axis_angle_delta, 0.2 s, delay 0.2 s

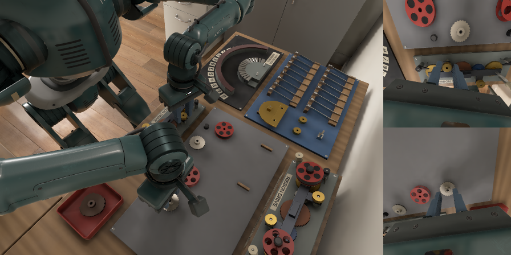R 473 -164 41, -1 0 -100, 0 -100 0, 28. L 364 40 39, 0 1 -100, -30 -96 -1, 27. Base. Camera 604 -290 550, -31 49 -81, 82 57 2

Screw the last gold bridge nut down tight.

right position: 0.0 0.0 0.1
left position: 0.0 0.0 0.0; rotation: 0.00 -0.01 1.00 51.5
base: 0.0 0.0 0.0
